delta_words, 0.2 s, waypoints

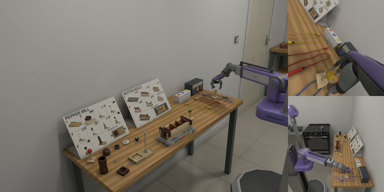R 623 894 2141, 0 100 0, -94 0 33, 43, tips 14 13 124, 21 78 123, 5 63 118, -8 31 78, -18 32 71. Base. Camera 1865, -2 40 91, 100 5 0

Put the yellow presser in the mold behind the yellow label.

R tipaway 0 open 1t501506498i500499500m499512504r500500500l500500500 B500500500
